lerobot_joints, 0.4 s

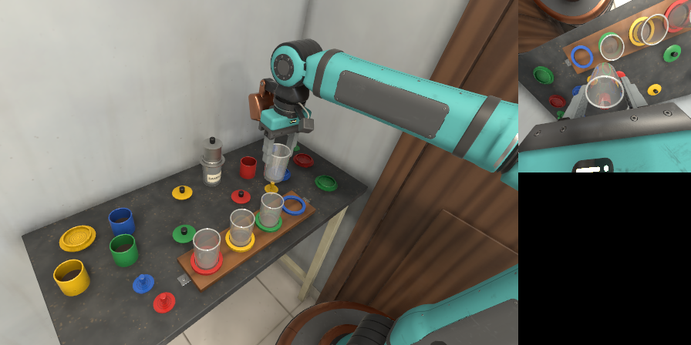R joints -16 -16 108 0 87 13, 474 119 206, 1 1 -100, -6 100 1, 58. Camera 32 492 613, 62 -46 -63, -51 -85 12
{"j1.pos": -15.9, "j2.pos": -16.3, "j3.pos": 108.2, "j4.pos": 0.4, "j5.pos": 87.5, "j6.pos": 12.6, "grip.pos": 53}

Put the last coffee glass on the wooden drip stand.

{"j1.pos": -8.1, "j2.pos": -19.8, "j3.pos": 115.2, "j4.pos": 0.0, "j5.pos": 84.5, "j6.pos": 7.7, "grip.pos": 44}
